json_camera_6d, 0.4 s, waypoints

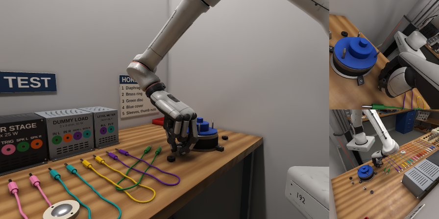R 49 127 608, 0 99 13, 87 7 -48, 10, tips 21 49 177, 34 80 178, 9 82 178, -14 60 82, -31 58 74. Base. Camera 1038, 0 -99 -14
{"arm": {"position": [0.049, 0.127, 0.608], "rotation": [0.487, -0.115, 0.866, 0.874, 0.069, -0.482], "gripper": 0.010, "thumb": [0.021, 0.049, 0.177], "index": [0.034, 0.080, 0.178], "middle": [0.009, 0.082, 0.178], "ring": [-0.014, 0.060, 0.082], "little": [-0.031, 0.058, 0.074]}, "base": [0.000, 0.000, 0.000]}

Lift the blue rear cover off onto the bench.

{"arm": {"position": [0.049, 0.127, 0.608], "rotation": [0.487, -0.115, 0.866, 0.874, 0.069, -0.482], "gripper": 0.017, "thumb": [0.021, 0.047, 0.176], "index": [0.034, 0.086, 0.178], "middle": [0.009, 0.086, 0.178], "ring": [-0.014, 0.060, 0.088], "little": [-0.030, 0.056, 0.082]}, "base": [0.000, 0.000, 0.000]}
